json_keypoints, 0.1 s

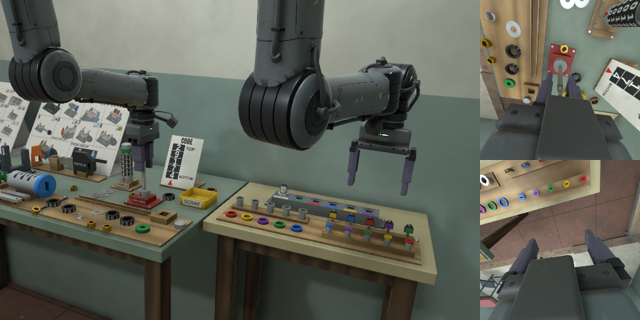R 394 -345 993, 0 0 -100, 0 -100 0, 94. L 418 286 916, 0 0 -100, 100 8 0, 30. Base. Camera -416 -399 1244, 87 40 -27, 43 -90 5
{"right": {"points": [393.9, -345.0, 1113.4, 393.9, -288.0, 993.4, 393.8, -402.0, 993.4]}, "left": {"points": [417.9, 285.7, 1036.1, 442.8, 287.5, 916.1, 393.3, 283.7, 916.1]}, "base": [0.0, 0.0, 0.000]}

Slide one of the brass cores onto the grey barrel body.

{"right": {"points": [394.1, -344.9, 1113.7, 394.1, -287.9, 993.7, 394.1, -401.9, 993.7]}, "left": {"points": [417.7, 286.1, 1059.4, 442.7, 287.6, 939.5, 393.2, 284.5, 939.3]}}
